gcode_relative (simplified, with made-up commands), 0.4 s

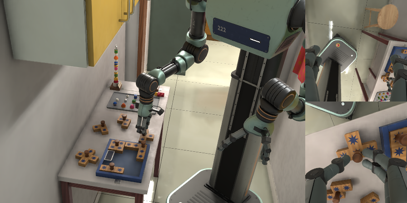R 299 -268 51, 0 0 -100, 93 37 0, 21, tips 0 -20 145, 12 19 146, -12 19 146. L 343 215 257, 15 -17 -97, 64 -73 22, 126, tips 0 75 145, 12 -74 147, -12 -74 147. Base. Camera 1161 544 961, -63 -56 -54, -70 72 6

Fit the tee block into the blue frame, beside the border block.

T1 G91 G1 X0.3 Y0.0 Z-4.3 A0.0 B0.1 C0.0 S9.2
T1 M100 (thumb) 0.0 5.9 0.3
T1 M100 (index) 0.0 -6.0 0.0
T1 M100 (middle) 0.0 -5.6 0.4
